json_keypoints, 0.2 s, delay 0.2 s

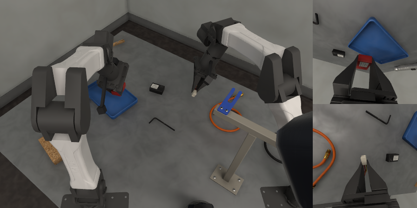R 438 -39 73, -9 38 -92, 16 92 36, 11. L 432 252 80, 43 -18 -89, 33 94 -3, 34. Camera -159 125 741, 63 -2 -78, -4 -100 0
{"right": {"points": [448.6, -83.7, 184.1, 435.0, -52.7, 67.9, 440.1, -24.4, 79.0]}, "left": {"points": [380.8, 273.8, 186.7, 441.4, 278.0, 79.7, 423.2, 226.7, 81.2]}}

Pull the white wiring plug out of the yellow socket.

{"right": {"points": [440.0, -79.3, 161.1, 426.6, -57.3, 43.5, 431.6, -37.7, 48.4]}, "left": {"points": [391.7, 302.3, 172.4, 453.7, 316.0, 68.2, 446.1, 272.2, 67.4]}}
